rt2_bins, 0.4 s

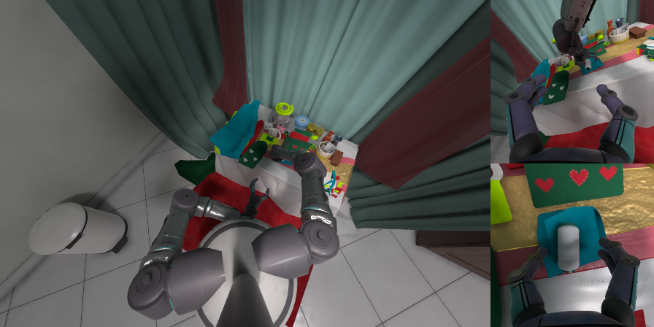R 440 -341 38, 27 -48 -83, -75 -65 14, 58, tips 0 -35 96, 8 34 97, -8 34 97. L 263 -146 166, 76 -62 -19, -62 -62 -47, 57, tips 0 34 96, 8 -34 96, -8 -34 97. Camera 43 -16 822, 46 -12 -88, -25 -97 0

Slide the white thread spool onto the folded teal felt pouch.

0 127 131 155 134 122 130 76 128 128 128 128 128 128 128 128 128 128 128 128 128 128 128 82 128 128 128 128 128 128 128 128 128
